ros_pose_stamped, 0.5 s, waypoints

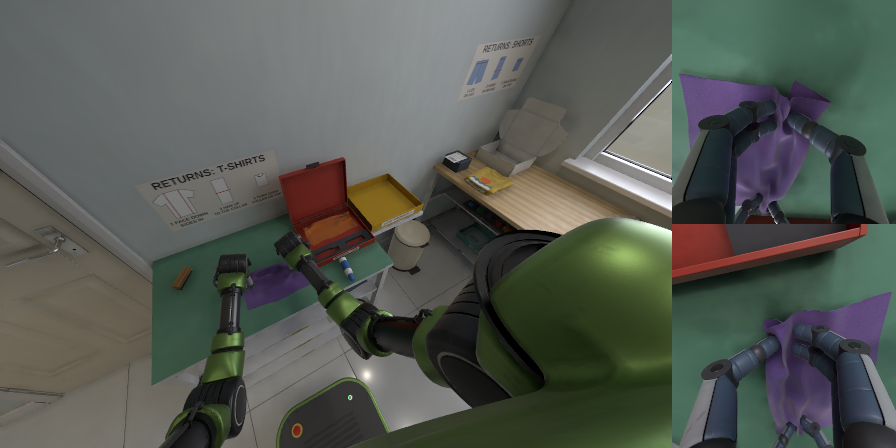R 629 -86 796, 0 0 -100, -100 5 0, 12, tips 0 -13 142, 12 18 145, -12 15 144. L 631 98 796, 0 0 -100, 100 8 0, 12, tips 0 13 142, 12 -17 145, -12 -15 144. Base. Camera 103 -34 1615, 60 -29 -75, -43 -90 0
right_pose: {position: {x: 0.6293, y: -0.0861, z: 0.7963}, orientation: {x: -0.690, y: 0.724, z: 0.003, w: 0.001}}
right_gripper: {position: 0.0122}
right_thumb: {thumb_x: 0.0000, thumb_y: -0.0132, thumb_z: 0.1421}
right_index: {index_x: 0.0115, index_y: 0.0175, index_z: 0.1447}
right_middle: {middle_x: -0.0115, middle_y: 0.0147, middle_z: 0.1442}
left_pose: {position: {x: 0.6306, y: 0.0983, z: 0.7958}, orientation: {x: 0.677, y: 0.736, z: 0.002, w: 0.000}}
left_gripper: {position: 0.0120}
left_thumb: {thumb_x: 0.0000, thumb_y: 0.0133, thumb_z: 0.1425}
left_index: {index_x: 0.0115, index_y: -0.0168, index_z: 0.1450}
left_middle: {middle_x: -0.0115, middle_y: -0.0148, middle_z: 0.1444}
base: {forward: 0.0000, left: 0.0000, turn_left: 0.000}

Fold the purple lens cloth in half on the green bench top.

right_pose: {position: {x: 0.6294, y: -0.0865, z: 0.7946}, orientation: {x: -0.690, y: 0.724, z: 0.002, w: 0.001}}
right_gripper: {position: 0.0024}
right_thumb: {thumb_x: 0.0000, thumb_y: -0.0088, thumb_z: 0.1419}
right_index: {index_x: 0.0115, index_y: 0.0098, index_z: 0.1437}
right_middle: {middle_x: -0.0115, middle_y: 0.0103, middle_z: 0.1441}
left_pose: {position: {x: 0.6310, y: 0.0985, z: 0.7946}, orientation: {x: 0.677, y: 0.736, z: 0.001, w: 0.000}}
left_gripper: {position: 0.0011}
left_thumb: {thumb_x: 0.0000, thumb_y: 0.0082, thumb_z: 0.1420}
left_index: {index_x: 0.0115, index_y: -0.0105, index_z: 0.1438}
left_middle: {middle_x: -0.0115, middle_y: -0.0096, middle_z: 0.1440}
base: {forward: 0.0001, left: -0.0002, turn_left: 0.000}
